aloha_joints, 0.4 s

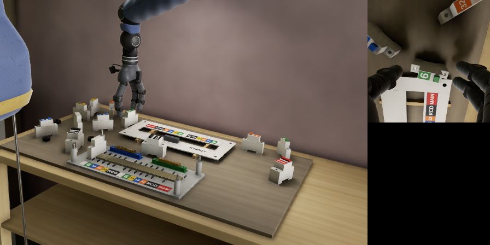R joints 87 16 -109 76 -70 2 156, 858 -35 83, 0 -1 -100, 100 -8 0, 90, tips 0 -57 177, 15 56 178, -15 55 178. Torso joints 874. Base. Camera -533 -772 598, 89 32 -33, 37 -93 8
[1.522, 0.283, -1.906, 1.333, -1.226, 0.027, 2.720, 0.59, 0.000, -0.057, 0.177, 0.015, 0.056, 0.178, -0.015, 0.055, 0.178, 0.874, 0.000, 0.000, 0.000]

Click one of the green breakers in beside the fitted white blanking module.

[1.491, 0.271, -1.930, 1.306, -1.186, 0.013, 2.709, 0.59, 0.000, -0.056, 0.176, 0.015, 0.056, 0.178, -0.015, 0.055, 0.178, 0.876, 0.000, 0.000, 0.000]
